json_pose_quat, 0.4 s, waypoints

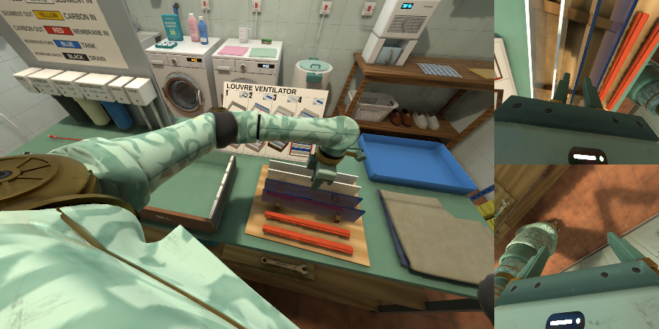R 258 -512 163, 0 0 -100, 0 -100 0, 110. L 521 67 113, 0 1 -100, -93 -38 0, 26. Base. Head 37 49. Camera 124 46 586, 53 39 -75, 60 -80 0
{"right": {"position": [0.258, -0.512, 0.163], "rotation": [0.000, 1.000, 0.000, 0.000], "gripper": 0.110}, "left": {"position": [0.521, 0.067, 0.113], "rotation": [0.002, -0.830, 0.558, 0.004], "gripper": 0.026}, "base": [0.000, 0.000, 0.000], "head": [0.640, 0.854]}

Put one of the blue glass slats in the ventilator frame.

{"left": {"position": [0.521, 0.066, 0.110], "rotation": [0.004, -0.830, 0.558, -0.001]}, "base": [0.000, 0.000, -0.001]}
